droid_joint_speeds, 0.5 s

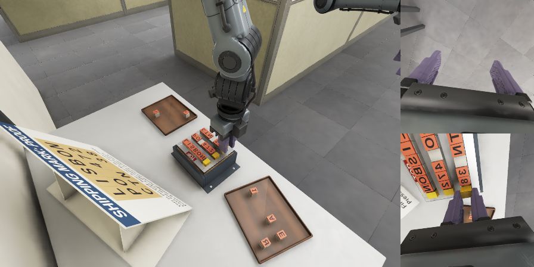R joints 16 108 -82 114 -24 -5 116, 138 -569 109, 0 0 -100, 36 93 1, 19. L joints 35 -16 -34 72 23 -111 16, 531 -58 217, 0 0 -100, 0 100 0, 94. Torso joints 581. Camera 257 -915 561, -34 57 -74, 87 50 -2

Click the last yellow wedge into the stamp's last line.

[-0.01, -0.04, -0.02, -0.03, 0.03, -0.02, -0.01, 1.00, 0.00, 0.00, 0.00, 0.00, 0.00, 0.00, 0.00, 0.00, 0.000]
